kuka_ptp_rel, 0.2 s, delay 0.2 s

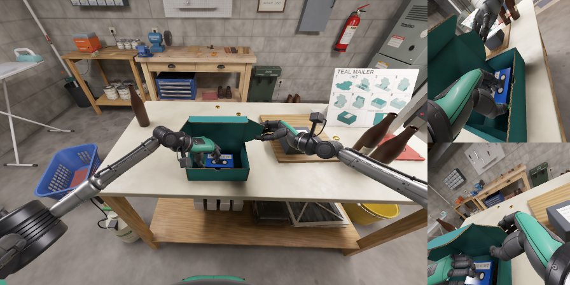R joints 32 63 -48 103 87 -11 53, 545 -169 1064, 23 90 -38, 97 -25 0, 41, tips 15 19 124, 21 75 125, 4 75 126, -13 76 122, -27 77 110. L joints 40 32 -50 97 63 -55 -21, 486 17 964, 8 -13 -99, -45 88 -15, 41, tips 15 -19 124, 21 -75 126, 3 -75 125, -12 -75 122, -27 -77 109. Torso joints 375. Base. Head 0 42. Camera 91 0 1439, 73 0 -68, 0 -100 0

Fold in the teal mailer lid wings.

R: PTP_REL {A1 -13.57, A2 -8.92, A3 14.04, A4 7.13, A5 -22.22, A6 -9.49, A7 12.77}
R: GRIP(40.2)
R: SET_middle({middle_x 0.0, middle_y 0.1, middle_z -1.0})
L: PTP_REL {A1 -0.03, A2 0.04, A3 0.03, A4 -0.01, A5 0.07, A6 0.03, A7 -0.07}
L: GRIP(42.6)
